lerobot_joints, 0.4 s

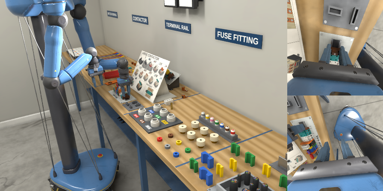R joints -46 -24 141 0 -112 -73, 221 -70 1002, 5 6 -100, -87 -48 -8, 39. L joints -38 8 92 0 -100 157, 400 -39 904, 0 0 -100, -88 -48 0, 29. Torso joints 797. Base. Camera 679 -1817 1623, -8 92 -38, 100 5 -8
{"right_j1.pos": -45.6, "right_j2.pos": -24.5, "right_j3.pos": 140.9, "right_j4.pos": 0.2, "right_j5.pos": -111.9, "right_j6.pos": -73.2, "right_grip.pos": 41, "left_j1.pos": -38.4, "left_j2.pos": 8.2, "left_j3.pos": 92.0, "left_j4.pos": 0.1, "left_j5.pos": -99.9, "left_j6.pos": 157.0, "left_grip.pos": 31, "t1.pos": 797.2, "forward.pos": 0.0, "left.pos": 0.0, "turn_left.pos": 0.0}

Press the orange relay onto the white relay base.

{"right_j1.pos": -45.7, "right_j2.pos": -24.4, "right_j3.pos": 140.9, "right_j4.pos": 0.1, "right_j5.pos": -111.9, "right_j6.pos": -73.0, "right_grip.pos": 41, "left_j1.pos": -37.0, "left_j2.pos": 7.4, "left_j3.pos": 103.7, "left_j4.pos": 0.2, "left_j5.pos": -109.9, "left_j6.pos": 156.0, "left_grip.pos": 42, "t1.pos": 797.2, "forward.pos": 0.1, "left.pos": 0.1, "turn_left.pos": 0.0}
